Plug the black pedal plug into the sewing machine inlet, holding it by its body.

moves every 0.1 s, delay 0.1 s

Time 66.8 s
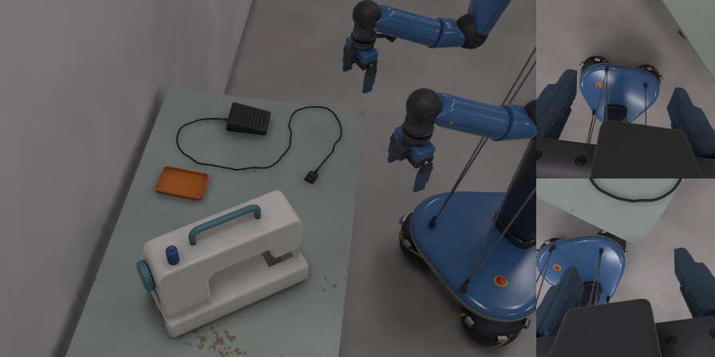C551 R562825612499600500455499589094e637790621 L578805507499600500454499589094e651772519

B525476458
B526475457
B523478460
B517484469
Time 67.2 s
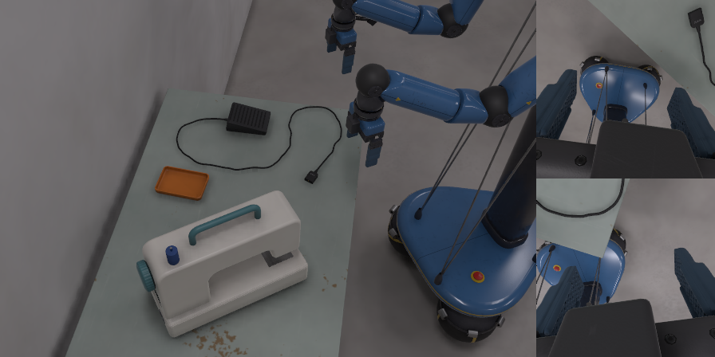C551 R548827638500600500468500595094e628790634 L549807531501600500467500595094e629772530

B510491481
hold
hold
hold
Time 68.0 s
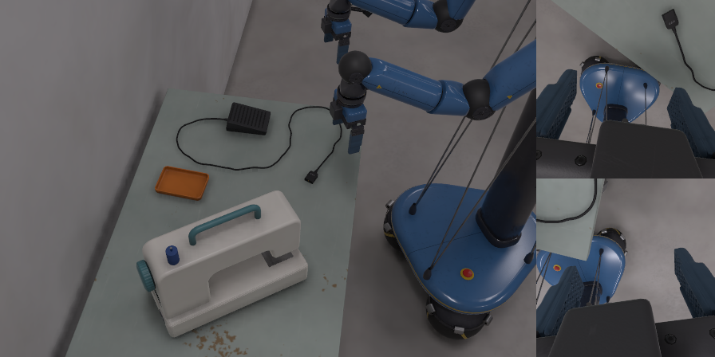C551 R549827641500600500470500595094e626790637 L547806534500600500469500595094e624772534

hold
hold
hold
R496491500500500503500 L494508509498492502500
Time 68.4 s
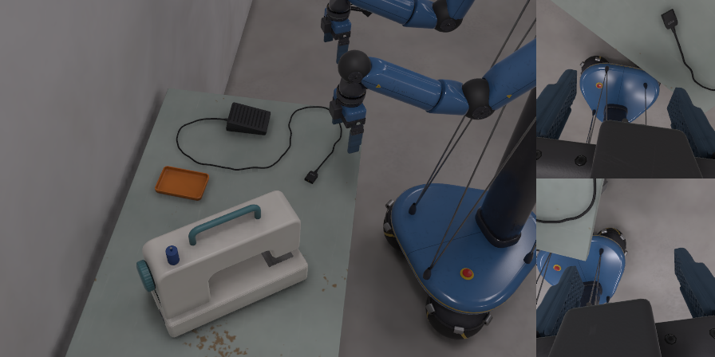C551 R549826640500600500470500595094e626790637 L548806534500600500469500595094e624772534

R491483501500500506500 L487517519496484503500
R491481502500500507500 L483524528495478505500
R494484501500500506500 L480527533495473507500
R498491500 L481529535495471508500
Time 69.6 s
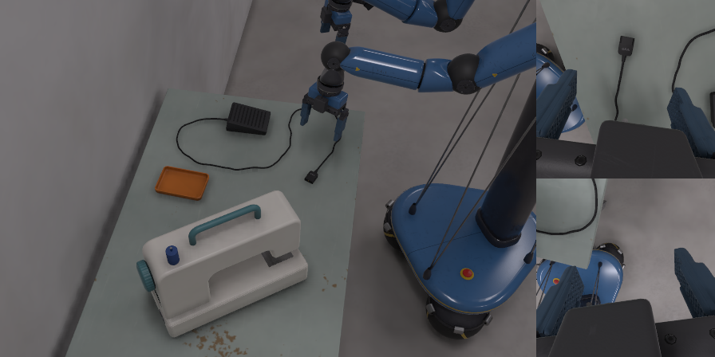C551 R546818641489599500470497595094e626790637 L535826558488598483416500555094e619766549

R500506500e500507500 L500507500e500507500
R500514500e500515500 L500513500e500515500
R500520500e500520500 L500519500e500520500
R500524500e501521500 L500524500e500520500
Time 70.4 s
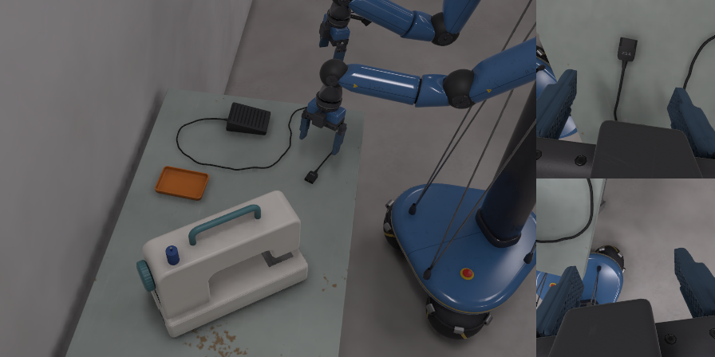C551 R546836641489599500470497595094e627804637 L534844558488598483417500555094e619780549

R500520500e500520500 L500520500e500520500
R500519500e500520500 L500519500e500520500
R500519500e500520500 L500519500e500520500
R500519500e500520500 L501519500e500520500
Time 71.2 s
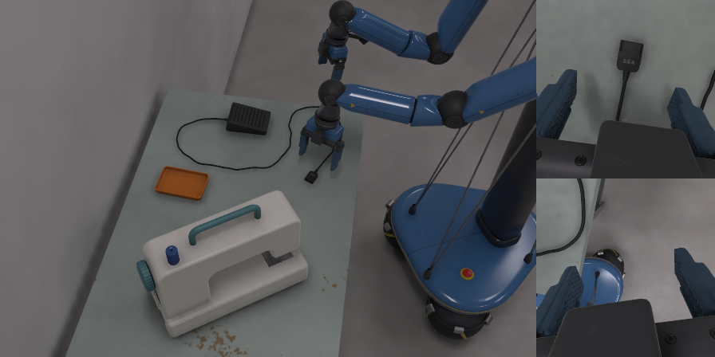C551 R546851641489599500470497595094e626822637 L534859558488598483417500555094e619798549

hold
hold
hold
hold
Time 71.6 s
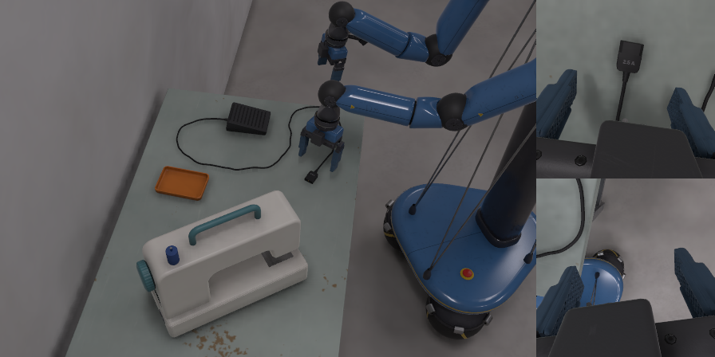C551 R546850641489599500470496595094e626822637 L535859558488598483417500555094e619798549

L497506496495500503460
L494512493491500506460
L495515494489500507460
L496516495489499507500
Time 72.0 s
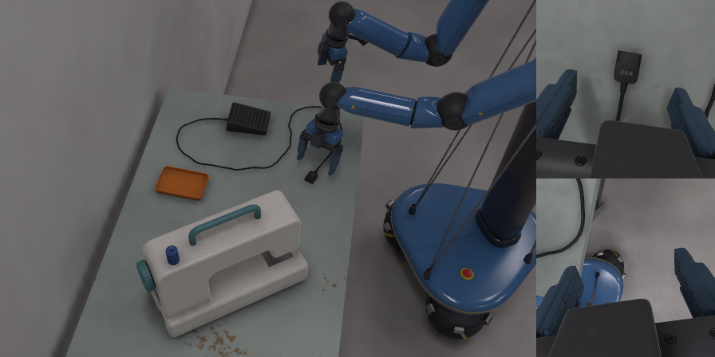C551 R546851641489599500470497595094e626822637 L533863556482594472416500555094e620799551

L498516497493500505500
L500513499498500502464
L500510500
L499506500
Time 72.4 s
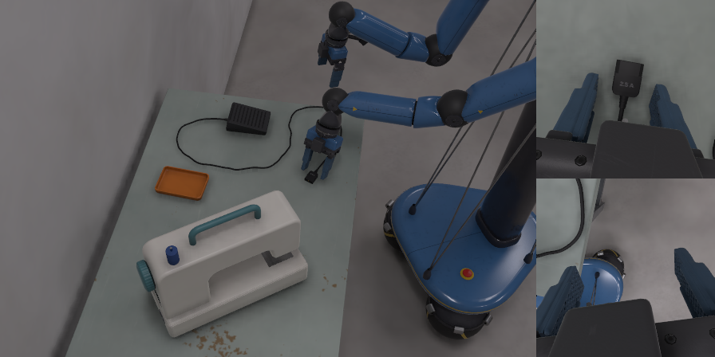C551 R546851641489599500470497595094e626822637 L532869555478591466416500554047e620798552

hold
L501501500
L501500500500500500460
L500500500500500500460
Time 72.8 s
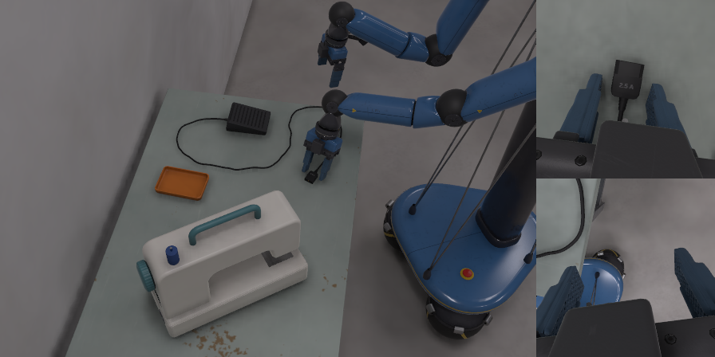C551 R546851641489599500470497595094e626822637 L532870555478591466416500554028e620798552

L500500500500500500467
hold
L500499499
L497494496499501499500
L493487491499503499500
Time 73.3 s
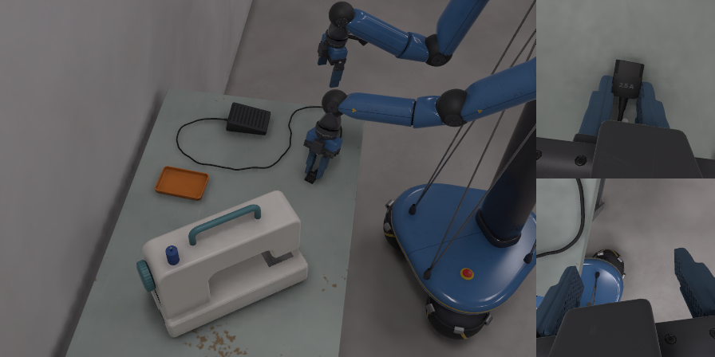C551 R546851641489599500470497595094e626822637 L532870555478591466416500555027e619798552

L487478484498505498500
L484473479497506497500
L482470478498506497500
L483470478498506496500
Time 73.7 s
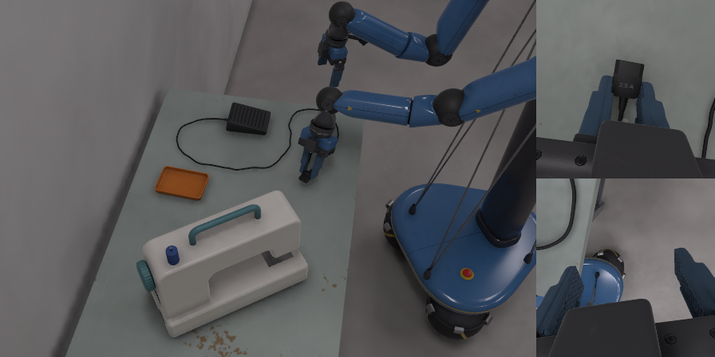C551 R546851641489599500470497595094e626822637 L526860548478591465421505561027e614794549

L483469478497506496500
L483469478497506497500
L482469478497507497500
L483471479497507497500
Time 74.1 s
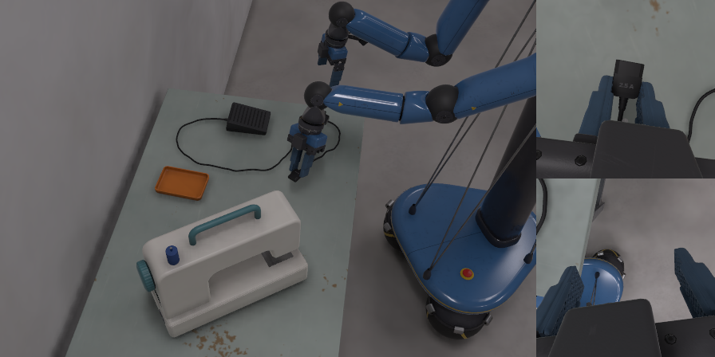C551 R546851641489599500470497595094e626822637 L517844537480591463429512569027e607786545

L486476482498505498500
L491483488499503498500
L495491494
hold
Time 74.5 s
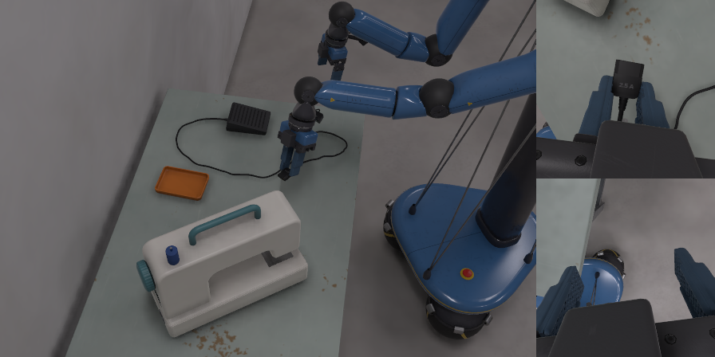C551 R546851641489599500470497595094e626822637 L512837531480591462433516573027e603779543

hold
hold
hold
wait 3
B500501499
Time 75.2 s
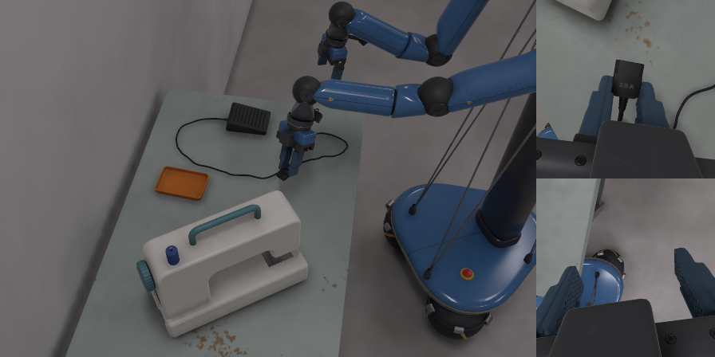C551 R546851641489599500470497595094e626822637 L512837531480591462433516573027e603779543

B500504497
B500508493
B500513489
B500518486
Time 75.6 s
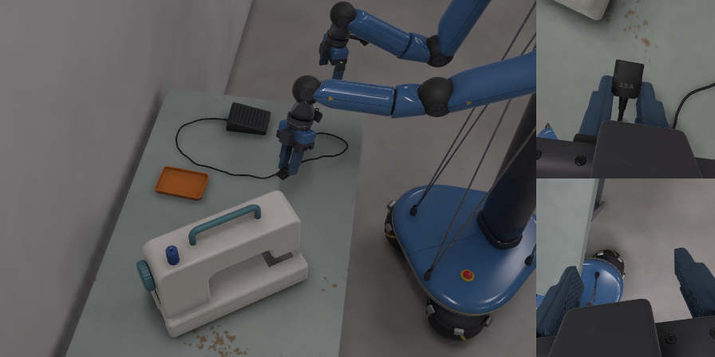C551 R548851641489599500472497596094e628822635 L512837532480590463435516574027e603779542

B500522483
B500526479
B500530475
B500534472
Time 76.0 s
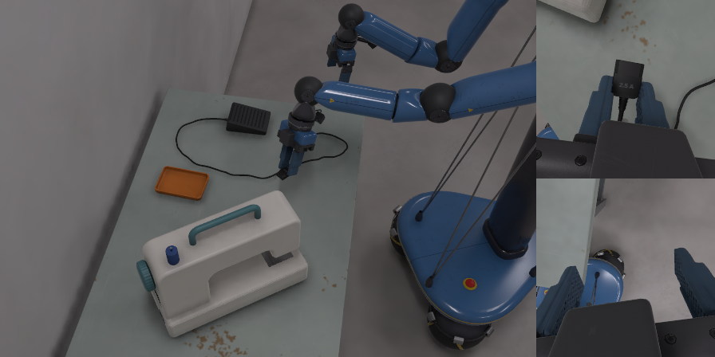C551 R555851638489599501478497598094e634822627 L512837532477591464439516578027e603779536

B500538470
B500542467
B501545463
B501548460
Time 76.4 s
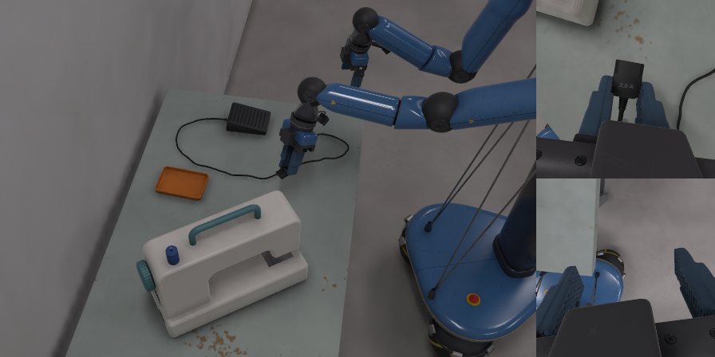C551 R565851634490599502488497599094e644822615 L512837532474591467448516584027e603779527

L500500500 B501552458
B501555456
B502558453
B502560451
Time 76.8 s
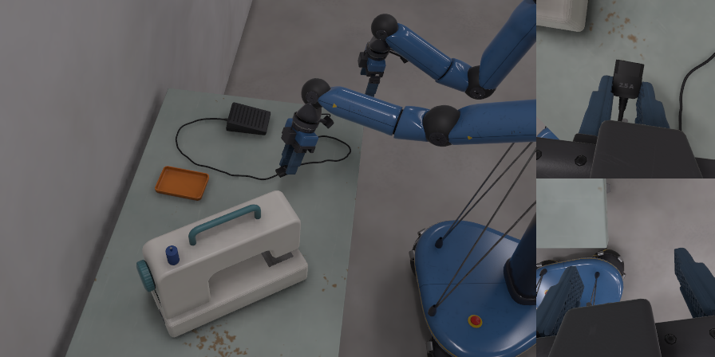C551 R581851625490599504504497600094e653822596 L512837533469590471462516591027e601779515

B501562450
B501564448
B502567446
B502568445
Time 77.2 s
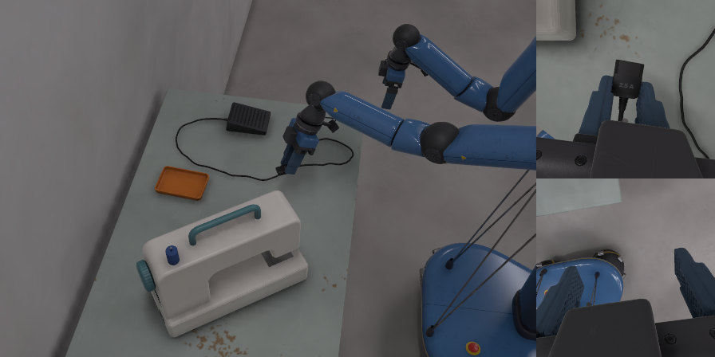C551 R595851613491599505520497598094e662822573 L512837534464590477477516596027e597779501

B502569444
B502570444
B503571443
L499500500500501500500 B503571443
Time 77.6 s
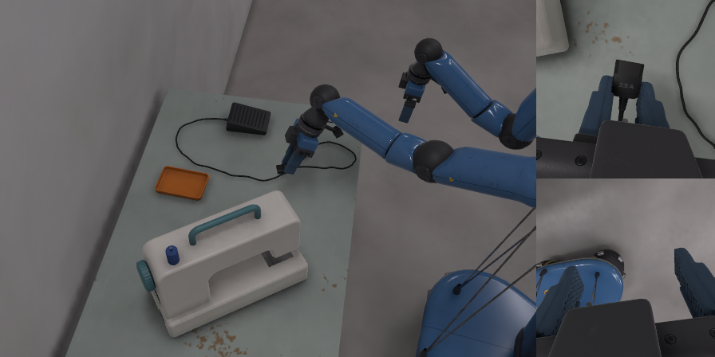C551 R606850599492599507535497594094e667822547 L512837534461591482492516598027e590779487

B502571442
B502571442
B502571442
B502570443
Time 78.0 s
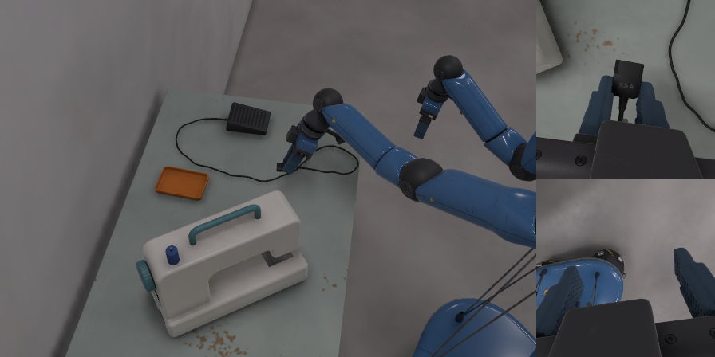C551 R618851580493599508553497584094e667822519 L512837535458590491513516598027e581779475

B502569444
B502568445
B502566447
B502565448
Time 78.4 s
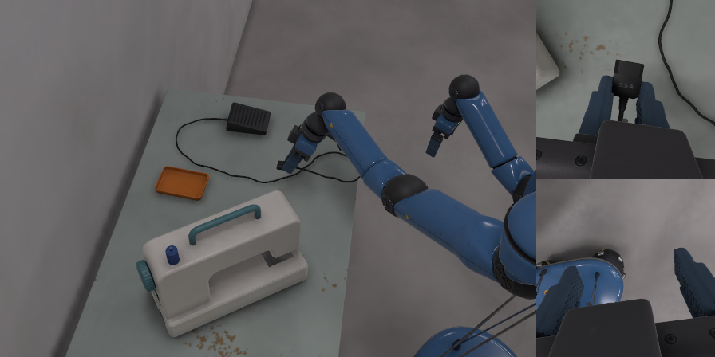C551 R623850564495599509565497576094e662822494 L512837535458590497527516595027e570779464

R500500500 B502563449
B501560451
B501558453
B501555455
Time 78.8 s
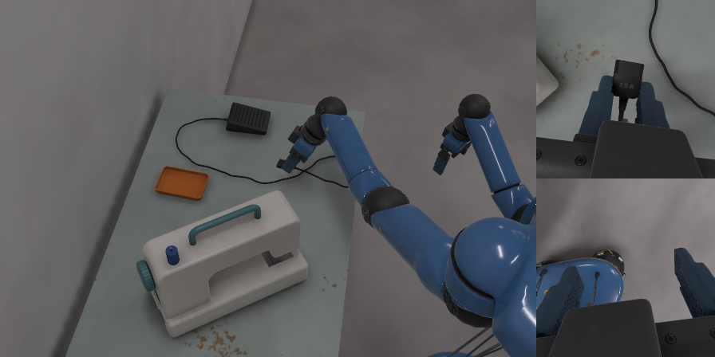C551 R627850547496599510576496565094e654822472 L513837536458590504542516590027e559779457

B501552458
B501549460
B501546463
B501542466
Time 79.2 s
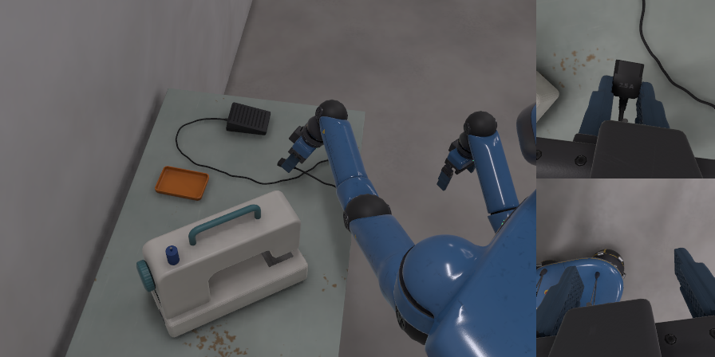C551 R628850533497599510584496555094e646822455 L513837537458591509553516584027e549779452

B500538469
B500535472
B500531475
B500526478
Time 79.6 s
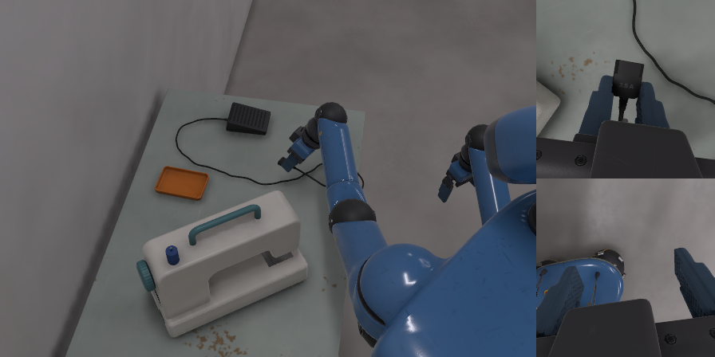C551 R627850523498599511588496547094e638822444 L513837537459591513560516579027e542779450

L501500500 B500522482
B500518486
B500514489
B499509492
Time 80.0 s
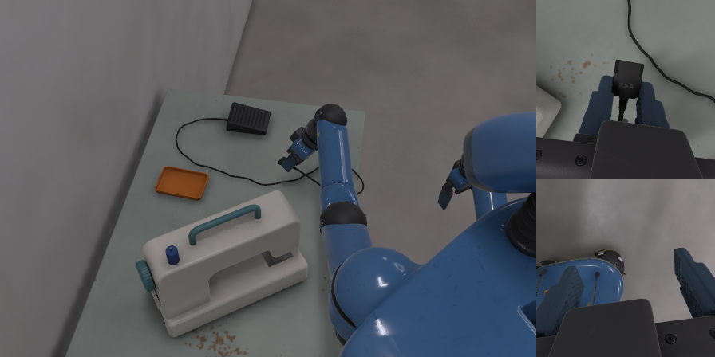C551 R627851518499599511590496543094e634822438 L513837537460591515564516576027e538780448

B499505496
hold
hold
hold
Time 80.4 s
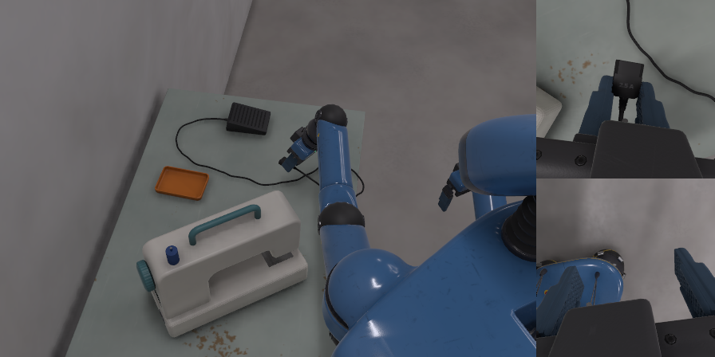C551 R627851517499599511591497542094e633822437 L514837537460590515564516575027e537780448

hold
hold
hold
hold
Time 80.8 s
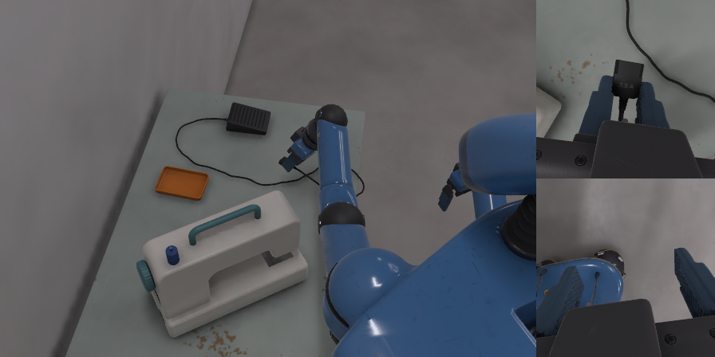C551 R627851517499599511591497542094e633822437 L514837537460591515564516575027e537780448

hold
L492492503498507502500
L482484506496516504500
L474477508495522506500
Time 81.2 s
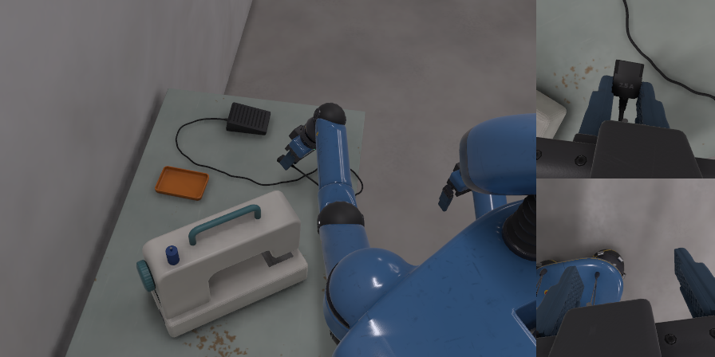C551 R627851517499599511591497542094e633822437 L509832539459589518575521563027e535779448

L468473509495526508500
L466471510494528508500
L466472510493529508500
L465472510494529509500
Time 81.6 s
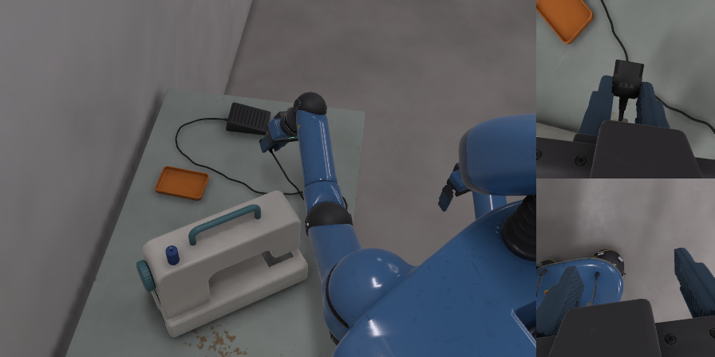C551 R627851517499599511591497542094e633822437 L493820544458586528590536523027e529779448

L464474509494528509500
L461475508494528509500
L458476506493529509500
L455479502493529509500
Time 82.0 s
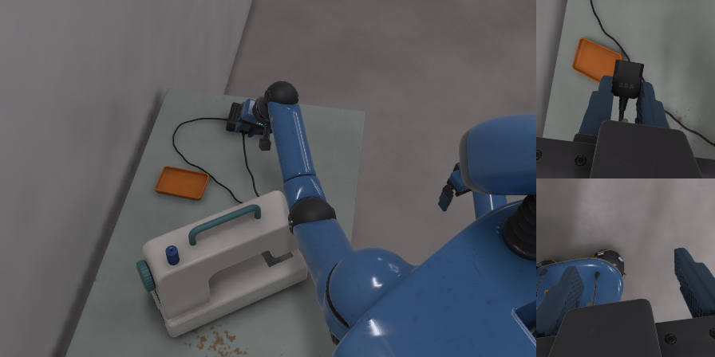C551 R627851517499599511591497542094e633822437 L478810547461584537587547485027e519775449

L453481498494528508500
L452485493495527508500
L452487488496526508500
L453491483496525508500
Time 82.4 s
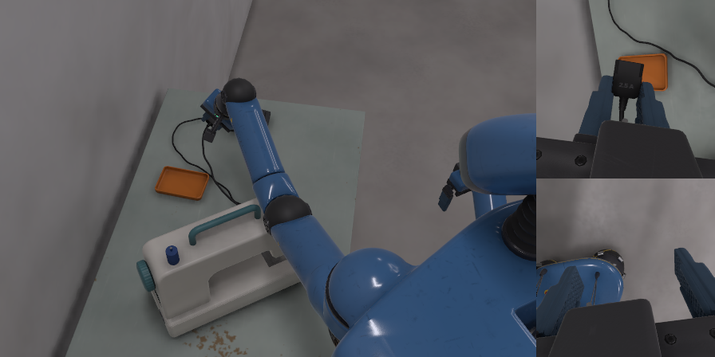C551 R627851517499599511591497542094e633822437 L457803544467583545566554448027e506772446

L454495479496524507500
L455498475496522506500
L457499472497520505500
L460498468498517504500
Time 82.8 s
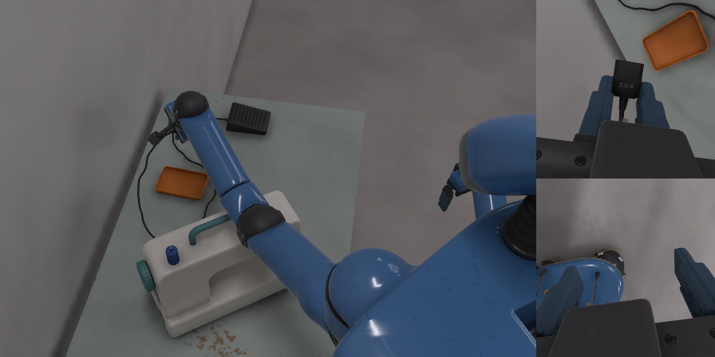C551 R627851517499599511591497542094e633822437 L434802532477583551537556426027e492772439

L463496465498515503500
L468491461498513502500
L472487458498510501500
L477487456498507500500
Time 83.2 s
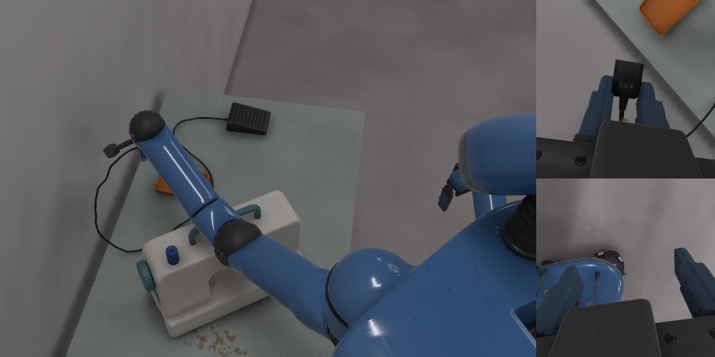C551 R627851517499599511591497542094e633822437 L421798517483584552522555419027e482774430

L481489453499505500500
L484494451500503499500
L486498450500502498500
L489504449501500498500
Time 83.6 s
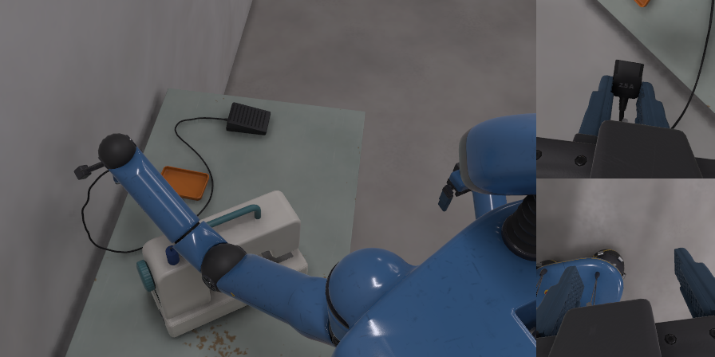C551 R627851517499599511591497542094e633822437 L413795495487584553518554418027e477781419

L491510449501499498500
L493516450501498497500
L493520452501496497500
L493524455502495496500
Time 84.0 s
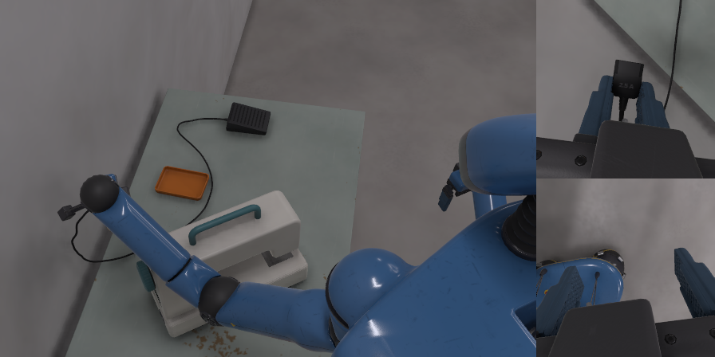C551 R627851517499599511591497542094e633822437 L409803471488583555524556421027e477791405

L493528456501495496500
L493532458500496495500
L494535461500496494500
L496537463498496493500
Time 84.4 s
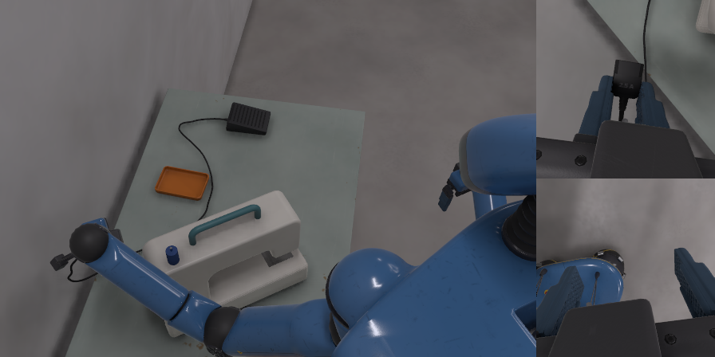C551 R627851517499599511591497542094e633822437 L406818452492583555534554423027e479799394

L499540465496496491500
L503543468494497489500
L507545471492499488500
L513547474489501486500
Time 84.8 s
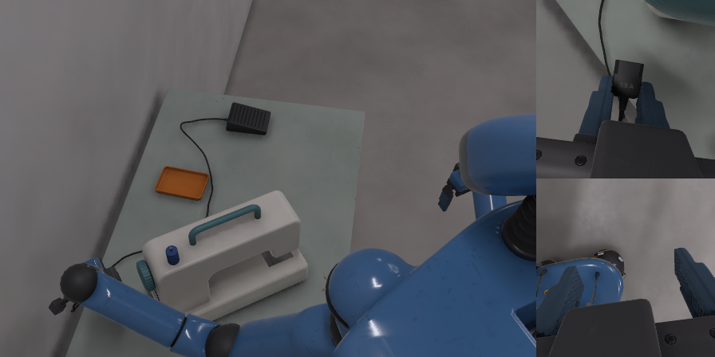C551 R627851517499599511591497542094e633822437 L408838438506589546545539419027e479802388

L517547475487502484500
L522545477485503483500
L525541479484504483500
L521530484487504486500
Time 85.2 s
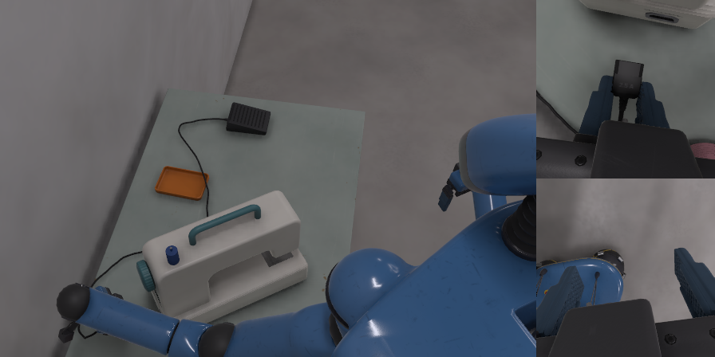C551 R627851517499599511591497542094e633822437 L417856429529592527547511412027e476798389

L513517489491502492500
L507507494495501496500
hold
hold
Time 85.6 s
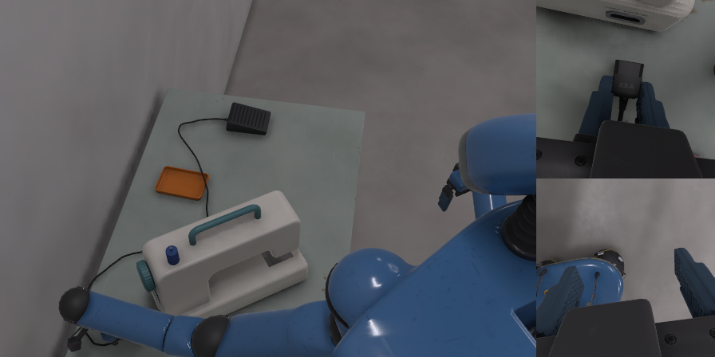C551 R627851517499599511591497542094e633822437 L420860427537591518545500411027e474796391

hold
L500500500
hold
hold
L499500500
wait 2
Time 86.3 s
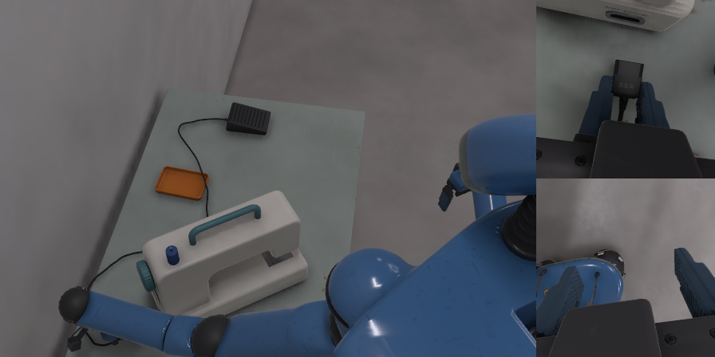C551 R627851517499599511591497542094e633822437 L420860427537591518545500411027e473795391

hold
L504500506
L508500513
L511500513500500501500
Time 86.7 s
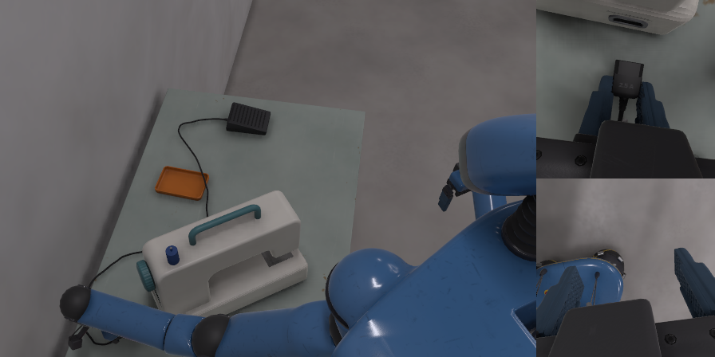C551 R627851517499599511591496542094e633822437 L422860430536591518545500411027e475796392

L512500511
L511500508501500500500
L508499505
L505499502
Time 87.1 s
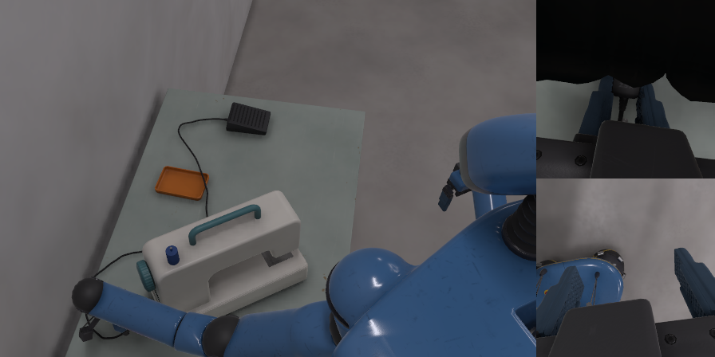C551 R627851517499599511591497542094e633822437 L426860433536592519545501411027e479800392

hold
L500500500
hold
hold
L501500500
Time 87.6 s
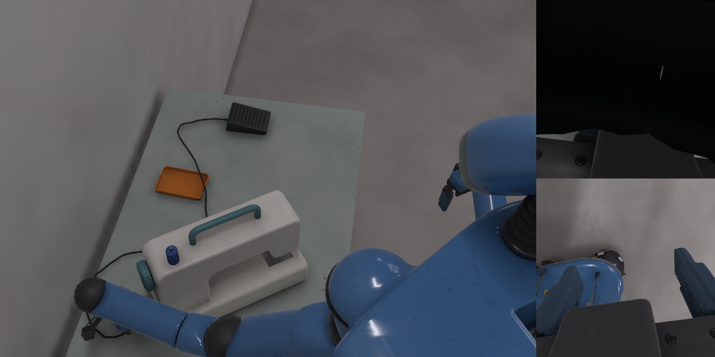C551 R627851517499599511591497542094e633822437 L427860433536591519545501411027e479800392

L502500501
L503500501
L503500501
L504500501
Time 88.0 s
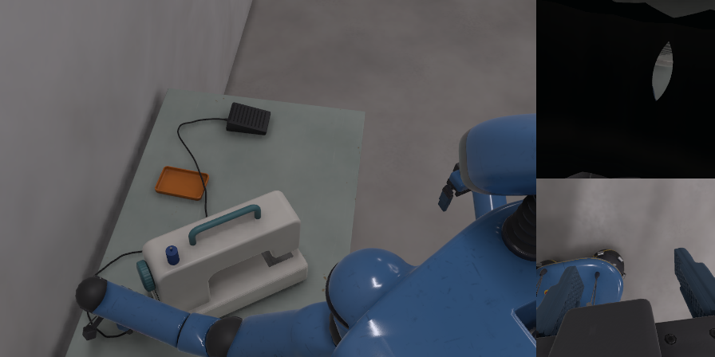C551 R627851517499599511591497542094e633822437 L428861434536591519545501411027e480801392

L503500501
L502500501
hold
hold
L504500502
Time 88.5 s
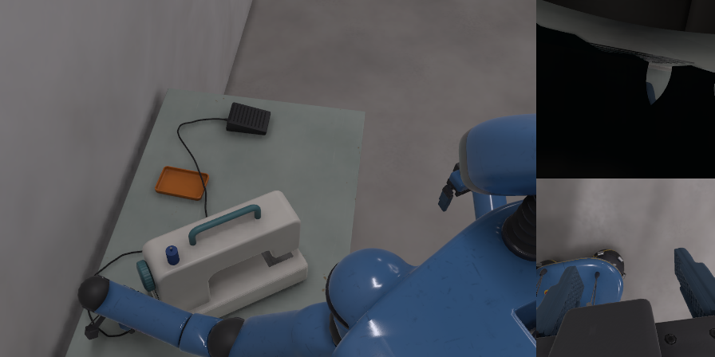C551 R627851517499599511591496542094e633822437 L428861434536591519545501411027e481802392

L507500504
L508500504
L510500505
L511500506
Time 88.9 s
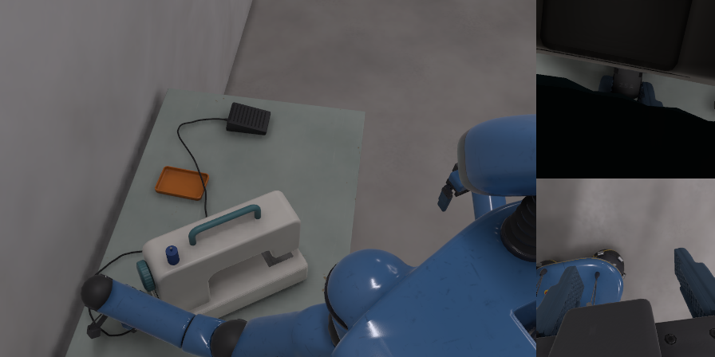C551 R626850517499599511591496542094e633822437 L430860435534592519546501411027e483804392

L513501506
hold
hold
L505501502
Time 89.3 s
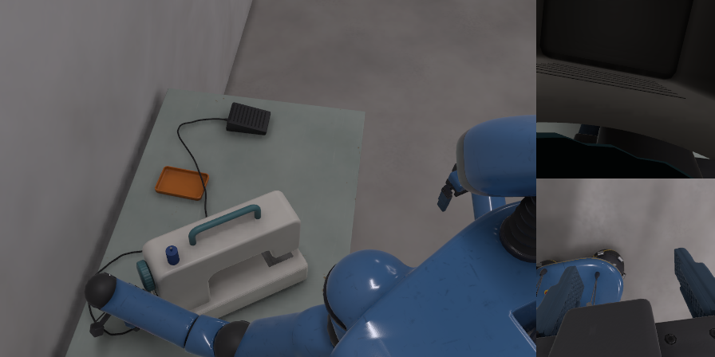C551 R626850517499599511591496542094e633822437 L431860435534592518546501411027e484804392

L501501500
L498500499
L497500499
L497500499
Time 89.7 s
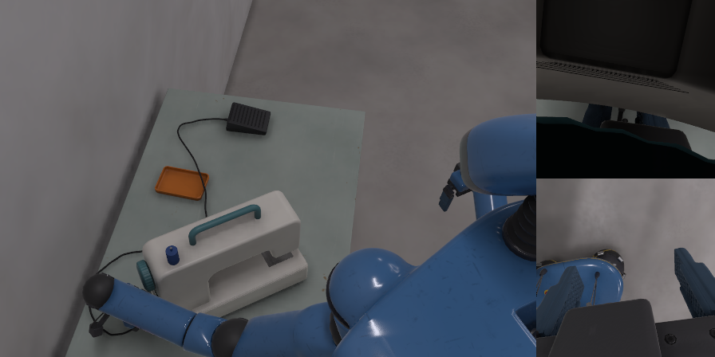C551 R627851517499599511591497542094e633822437 L431861435536591519545500411027e483803393

hold
hold
L499500500
L500500500499500501520
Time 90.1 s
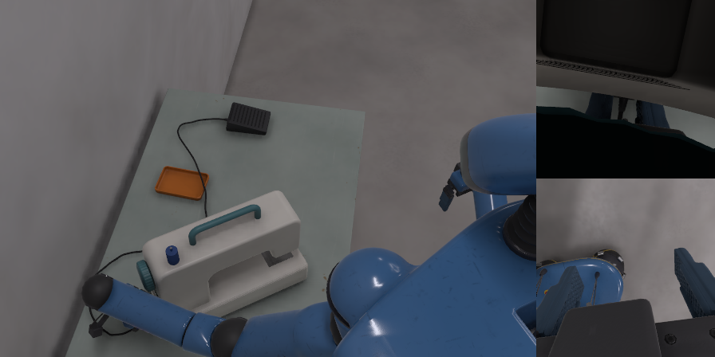C551 R627851517499599511591497542094e633822437 L431861435536591519545501411027e482803393

L500500500
hold
hold
hold
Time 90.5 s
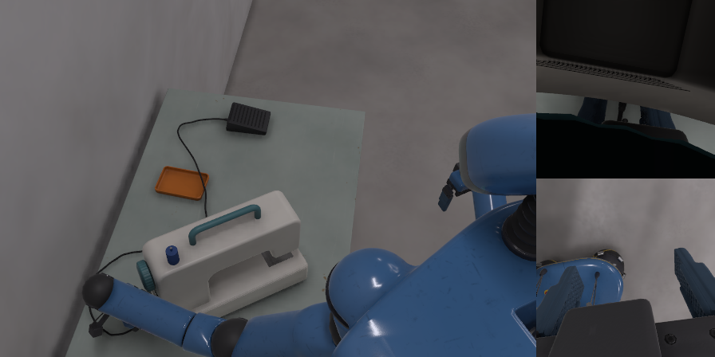C551 R627851517499599511591497542094e633822437 L430861435536591518545500411047e483803393

hold
L499499500500500500506
L493493497
L486486493500500500505
